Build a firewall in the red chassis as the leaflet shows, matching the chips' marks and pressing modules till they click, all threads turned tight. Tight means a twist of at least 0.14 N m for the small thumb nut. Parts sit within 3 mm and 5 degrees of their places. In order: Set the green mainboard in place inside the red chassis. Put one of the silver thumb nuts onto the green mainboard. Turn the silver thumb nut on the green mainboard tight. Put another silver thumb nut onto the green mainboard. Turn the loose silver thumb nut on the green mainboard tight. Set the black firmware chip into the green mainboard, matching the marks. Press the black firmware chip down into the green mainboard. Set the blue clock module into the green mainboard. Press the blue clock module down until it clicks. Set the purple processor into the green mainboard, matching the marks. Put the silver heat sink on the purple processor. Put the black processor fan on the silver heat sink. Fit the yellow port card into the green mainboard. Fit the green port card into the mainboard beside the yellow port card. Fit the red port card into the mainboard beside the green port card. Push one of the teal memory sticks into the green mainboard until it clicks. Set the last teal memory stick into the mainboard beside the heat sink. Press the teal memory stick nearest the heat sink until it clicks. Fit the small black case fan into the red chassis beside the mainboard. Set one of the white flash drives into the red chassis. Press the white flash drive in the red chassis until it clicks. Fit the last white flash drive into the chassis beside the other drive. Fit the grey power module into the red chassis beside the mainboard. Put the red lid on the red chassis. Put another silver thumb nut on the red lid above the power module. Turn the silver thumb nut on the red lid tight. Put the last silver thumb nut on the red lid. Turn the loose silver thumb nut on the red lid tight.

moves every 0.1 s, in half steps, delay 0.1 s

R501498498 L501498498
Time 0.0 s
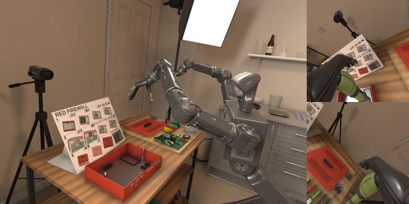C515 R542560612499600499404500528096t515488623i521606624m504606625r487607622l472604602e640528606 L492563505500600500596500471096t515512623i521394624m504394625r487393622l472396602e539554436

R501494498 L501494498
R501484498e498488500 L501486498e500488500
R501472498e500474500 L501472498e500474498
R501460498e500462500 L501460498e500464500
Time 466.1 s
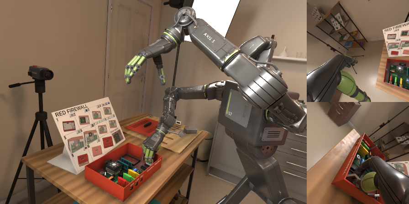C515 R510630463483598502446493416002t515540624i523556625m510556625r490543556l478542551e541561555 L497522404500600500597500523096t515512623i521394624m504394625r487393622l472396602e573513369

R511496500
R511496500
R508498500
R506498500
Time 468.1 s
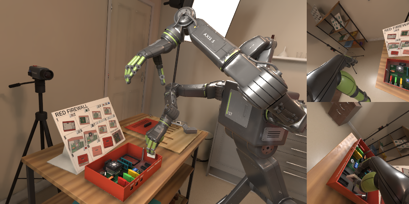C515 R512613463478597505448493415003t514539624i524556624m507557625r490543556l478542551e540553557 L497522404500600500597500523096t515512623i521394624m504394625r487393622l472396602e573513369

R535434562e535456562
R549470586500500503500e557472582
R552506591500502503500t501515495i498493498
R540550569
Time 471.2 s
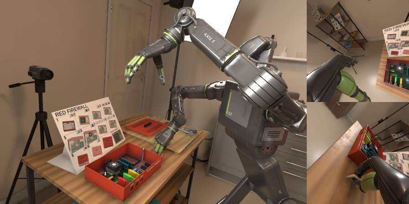C515 R523633485475596510442494419004t513538624i523556625m507558626r490543556l478542551e554562572 L497522404500600500597500523096t515512623i521394624m504394625r487393622l472396602e573513369

Rt500496500i500505500m500504500
Rt501494500i500508500m500507500r500499502l500499501
Rt501494500i500506500m500505500r501497503l501498505
Rt502496500i501502500m499502500r500498506l501499504
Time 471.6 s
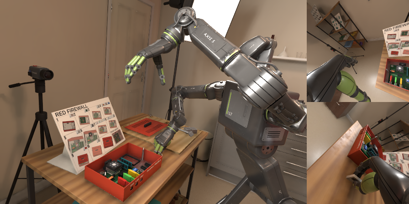C515 R523633485475596510442494419017t514532624i523563625m507564626r490541557l478541552e554562572 L497522404500600500597500523096t515512623i521394624m504394625r487393622l472396602e573513369

Rr500499504l501498504
Rl501499504
Rr500500502l501499504
R501498499498500496500r500500502l500501503
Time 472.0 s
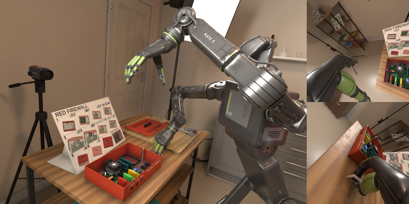C515 R523633485475596510442494419018t515531624i524563625m506564626r490540562l479539557e554562572 L497522404500600500597500523096t515512623i521394624m504394625r487393622l472396602e573513369

R500496500497498492500r500500502l500500502
R497494500497496489500r500500502
R497496500497496486500r500500502
R499496499497496486500r500500502
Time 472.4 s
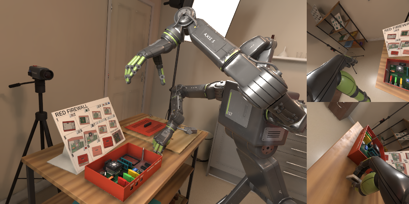C515 R523633485483598507444497417018t515530624i524563625m506564626r490540565l478539559e554559573 L497522404500600500597500523096t515512623i521394624m504394625r487393622l472396602e573513369

R497494500495496487500
R499496501497496486500
R499496501497496486500
R499496499497496486500
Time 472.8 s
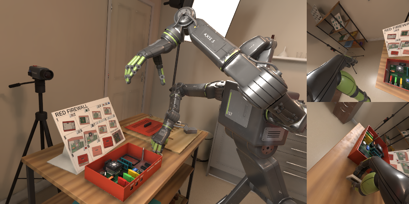C515 R523632485493600504446500416018t515530624i524563625m506564626r490540566l478539560e553556573 L497522404500600500597500523096t515512623i521394624m504394625r487393622l472396602e573513369

R497496500495498487500
R499496499497498492500
R500496500
hold
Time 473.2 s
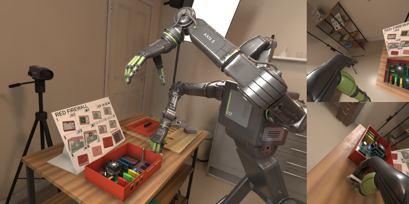C515 R522632485500600502448501415018t515530624i524563625m506564626r490540566l478539560e552554573 L497522404500600500597500523096t515512623i521394624m504394625r487393622l472396602e573513369

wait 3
R504498498
hold
R503498500
hold
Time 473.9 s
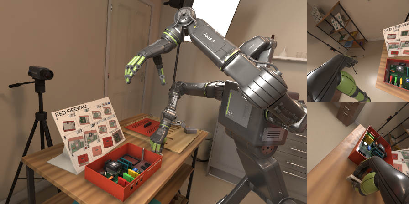C515 R522632485500600502448501415018t515530624i524563625m506564626r490540566l478539560e552554573 L497522404500600500597500523096t515512623i521394624m504394625r487393622l472396602e573513369

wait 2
Rt500505500i500496500m500494500
hold
Rt500505500i500496500m500494500
Rt500504500i500495500m500496499
Rt501509497i499496499m500495498r500500499l501500499
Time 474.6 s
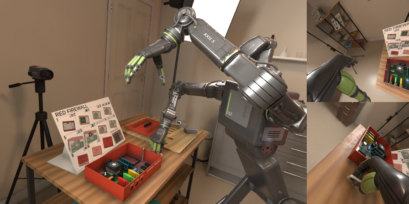C515 R522632485500600502448501415008t515535624i524559625m506558626r490540566l478539560e553554573 L497522404500600500597500523096t515512623i521394624m504394625r487393622l472396602e573513369

Rt502523491i498489496m499489494r500500497l501501498
Rt504531485i497486494m499485492l501500497
R503494500t503526488m499486493r500500497l501500497
R503490500r500500497l501500498
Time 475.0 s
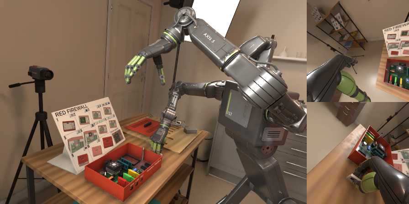C515 R522632485500600502448501415002t515539623i524557625m506556625r490540563l479539557e553554573 L497522404500600500597500523096t515512623i521394624m504394625r487393622l472396602e573513369

R501484499t502523490i498488495m499487494l501500498
R503474497t502521491i498489495m500489494r500500497l500500498
R503458497t502519492i498490496m500490495l500500498
R501444499t501517494i498492497m499491496r500501497l500500498e502470507
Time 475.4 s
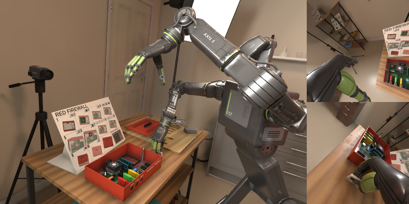C515 R522628485500600502448501415002t515539624i524556625m507556625r490540560l479539555e553552574 L497522404500600500597500523096t515512623i521394624m504394625r487393622l472396602e573513369

R503438500t501515494i498493497l500501498e503466508
R503440500t501514495m499492496r500501498
R501444499t501513495r500501498l500501499
R503458497l500501499
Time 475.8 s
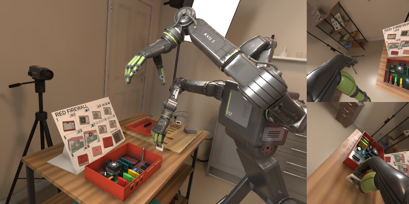C515 R522615485500600502448501415003t515538624i523557625m506556625r490541557l479540552e554545576 L497522404500600500597500523096t515512623i521394624m504394625r487393622l472396602e573513369

R503478497t501515494r500501499
Rt501517493i499492497m499491495r499501499l500501499
Rt502519492i499491497m499490495r499502499
Rt502520492
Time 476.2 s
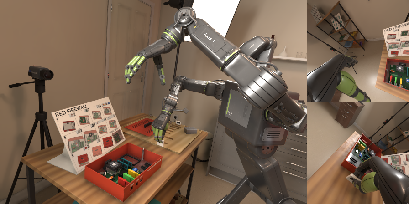C515 R522611484500600502448501415003t515538624i524557625m506556625r490542556l478541551e554544576 L497522404500600500597500523096t515512623i521394624m504394625r487393622l472396602e573513369

R500488494i498490496
R495466485499498499500
R483458463497496500500t501519492
R466466433497496503500
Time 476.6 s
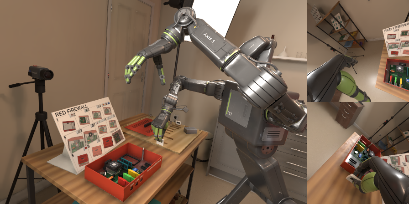C515 R521607482500600501448501414003t515538624i524556625m506556625r490543556l478542551e552543574 L497522405500600500597500523096t515512623i521394624m504394625r487393622l472396602e573513369

R455492413496496504500t501518493i498491497
R454526409496496504500e440514420
R466558433496496504500e458528434
R487578469497498503500e480540463
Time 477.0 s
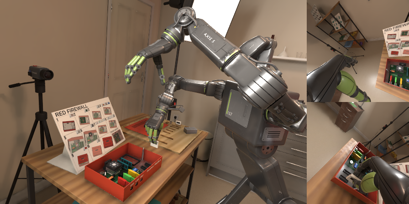C515 R512609464498600498451498413003t515538624i524556625m506556625r490543556l478542551e540545558 L497522404500600500597500523096t515512623i521394624m504394625r487393622l472396602e573513369

R501580496t501517494i498492497m499491496
R504566504t501516494
R504544504m500492496
Rt501515494i499493497
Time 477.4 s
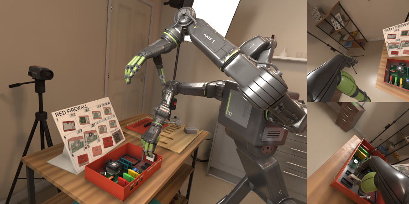C515 R511624463497600498452497412003t515538624i523557625m505555625r490543556l478542551e540553556 L498522404500600500597500523096t515512623i521394624m504394625r487393622l472396602e573513369

R501502499
R501498499
hold
R503500500
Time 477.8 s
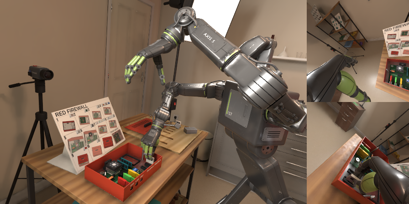C515 R510626463497600497452496413003t515538624i523556625m507556625r490543556l478542551e540554556 L497522404500600500597500523096t515512623i521394624m504394625r487393622l472396602e573513369

R503504500t501517494i499492497m499491496
R501506499t501517493
R501506499
R503506500
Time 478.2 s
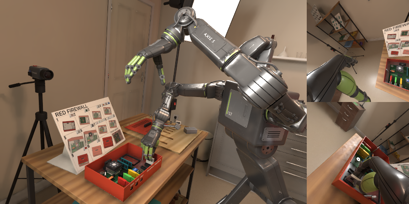C515 R510627462497600497452496412003t515538624i524556625m507556625r490543556l478542551e540555555 L497522404500600500597500523096t515512623i521394624m504394625r487393622l472396602e573513369

R503504500
R503504500
R503504500
hold
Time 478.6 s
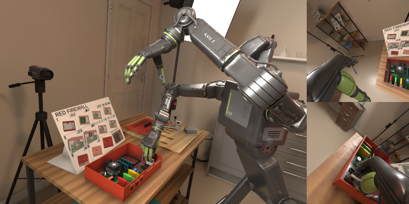C515 R510628462497600497452496413003t515538623i524556625m507556625r490543556l478542551e540555555 L497522404500600500597500523096t515512623i521394624m504394625r487393622l472396602e573513369

R503502500
hold
hold
R503500500t502521491i497490496m499488493
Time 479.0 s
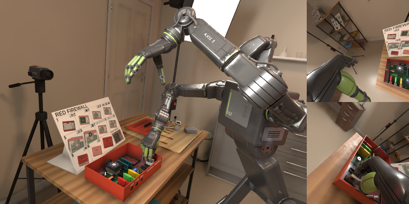C515 R510628462497600497452496413003t515538623i524556625m507556625r490543556l478542551e540555555 L497522404500600500597500523096t515512623i521394624m504394625r487393622l472396602e573513369

Rt504532484i496485493m498483490
Rt505533482i496484492m498482489
Rt505534482i497484493
R503500500i498484493
R503504500
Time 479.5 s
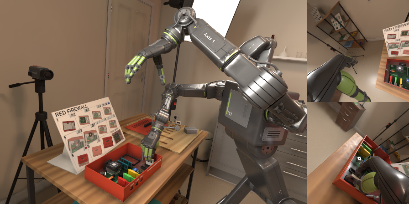C515 R510629462497600497452496412002t515539623i521556624m507555625r490543556l478542551e540555555 L497522404500600500597500523096t515512623i521394624m504394625r487393622l472396602e573513369

R503510500
R503516500
R504518498500500500500
R507520498
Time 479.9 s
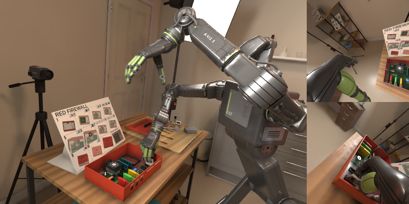C515 R510630463497600497451496413002t514539623i522556624m507555625r490543556l478542551e540556555 L497522405500600500597500523096t515512623i521394624m504394625r487393622l472396602e573513369

R510522498
R510524498
R508526497
hold
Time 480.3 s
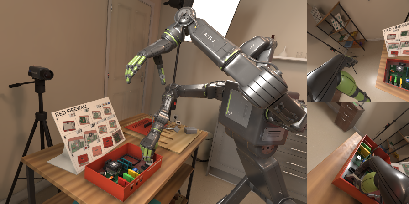C515 R509630463496600496451495413002t514539623i522555624m507555625r490543556l478542551e540557555 L498521405500600500597500523096t515512623i521394624m504394625r487393622l472396602e573513369

R510524498
R510518498
R510512498
R510510498
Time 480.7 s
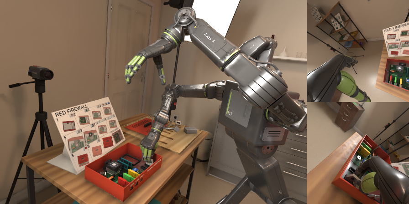C515 R510630463497600497451495413002t514539623i522556624m507555625r490543556l478542551e540557555 L497522405500600500597500523096t515512623i521394624m504394625r487393622l472396602e573513369

R508506497
hold
hold
hold
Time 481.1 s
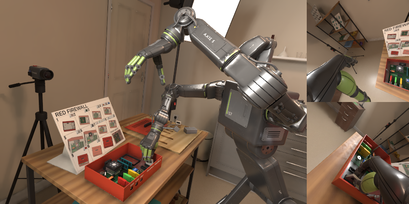C515 R510630463497600497451496413002t514539623i522556624m507555625r490543556l478542551e540556555 L497522404500600500597500523096t515512623i521394624m504394625r487393622l472396602e573513369

hold
R508502497
R508496497
R507496498
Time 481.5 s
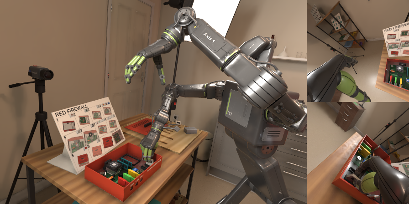C515 R510629463497600497452496413002t515539623i522556624m507555625r490543556l478542551e540556555 L497522404500600500597500523096t515512623i521394624m504394625r487393622l472396602e573513369

R504498498
hold
hold
R503498500
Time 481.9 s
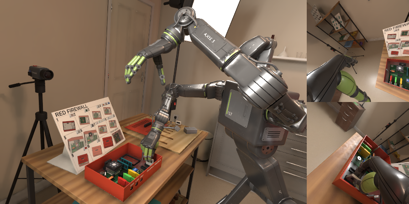C515 R510629463497600497452496413002t515539623i522556624m507555625r490543556l478542551e540556555 L497522404500600500597500523096t515512623i521394624m504394625r487393622l472396602e573513369

hold
R503500500503500506500
R504500498506500511500
R506500497508500512500
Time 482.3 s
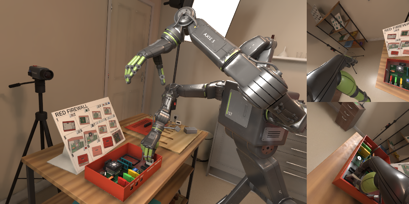C515 R510629463493600499452496412002t515539623i522556624m507555625r490543556l478542551e540557555 L497522404500600500597500523096t515512623i521394624m504394625r487393622l472396602e573513369

R506500497506500511500e495502490
R504502498505500507500
R503504500
hold
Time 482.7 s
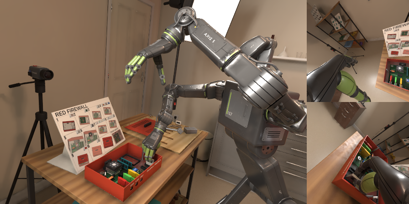C515 R510629462488599502452496412002t515539623i522556624m507555625r490543556l478542551e539557554 L498522404500600500597500523096t515512623i521394624m504394625r487393622l472396602e573513369

R503504500
hold
hold
R503500500
R503498500
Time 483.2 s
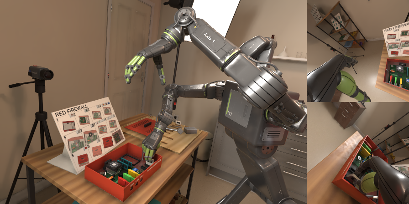C515 R511629462488599502452496412002t515539623i522556624m507555625r490543556l478542551e539557554 L497522404500600500597500523096t515512623i521394624m504394625r487393622l472396602e573513369

R503494500
R501494501t504534482i498483492m498483491
R501496501503502508500
R503498500505502515500
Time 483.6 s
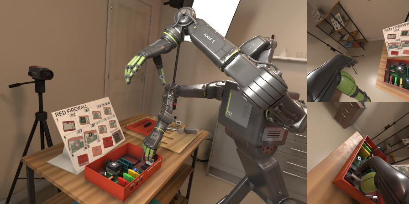C515 R511628463486599503452496413002t515539623i522556625m507556625r490543556l478542551e540557554 L497522404500600500597500523096t515512623i521394624m504394625r487393622l472396602e573513369

R504498498505500513500
R503500500
hold
hold
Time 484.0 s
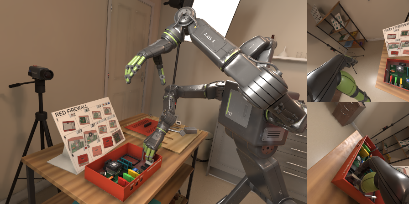C515 R511628463481598505452496412002t515539623i522556625m507556625r490543556l478542551e540558554 L497522404500600500597500523096t515512623i521394624m504394625r487393622l472396602e573513369

hold
R501494501497502494500
R500490503493502490500
R500492503494500492500
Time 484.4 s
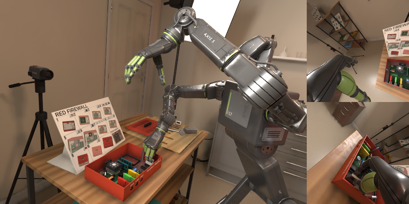C515 R510628463485599503451495413002t515539623i522556625m507556625r490543556l478542551e540558555 L497522404500600500597500523096t515512623i521394624m504394625r487393622l472396602e573513369

R501498501
hold
hold
hold
R503498497497502500500
